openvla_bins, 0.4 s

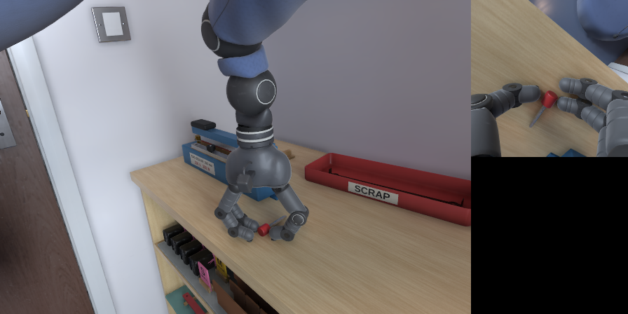R 50 144 566, 10 93 35, -92 -4 38, 24, tips 0 -24 159, 15 22 160, -15 23 160. Camera 339, -10 -93 -35

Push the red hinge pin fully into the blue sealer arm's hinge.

128 128 128 128 128 128 19 128 133 128 128 122 128 128 122 129
